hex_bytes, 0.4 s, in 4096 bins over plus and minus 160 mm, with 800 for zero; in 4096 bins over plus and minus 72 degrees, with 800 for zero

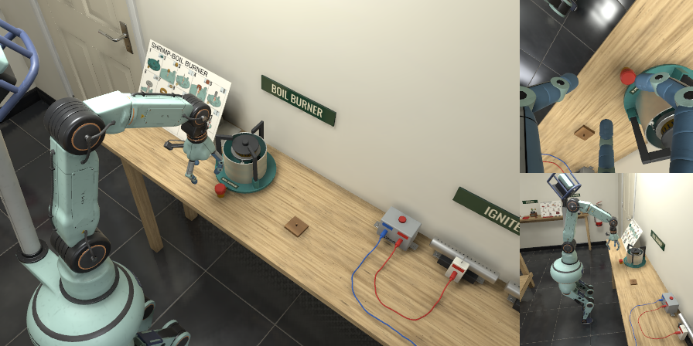R -182 1135 966, 1 100 -2, 49 1 87, 71, tips 0 -44 146, 38 22 146, -37 22 146. Base. Camera 1330, 0 76 64, 100 0 0

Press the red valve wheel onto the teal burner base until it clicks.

80D7C779C8008008007FF800800800800800800800800800800800800
